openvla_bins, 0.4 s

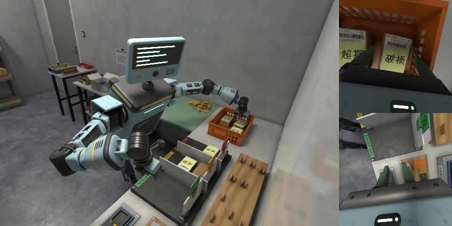R -72 254 768, 16 70 70, 81 31 -50, 34. L 621 64 1601, 19 71 68, 74 35 -58, 107. Base. Camera 885, 4 -88 -48

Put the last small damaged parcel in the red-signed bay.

128 128 128 128 128 128 79 128 157 142 128 128 128 237 128 128 128
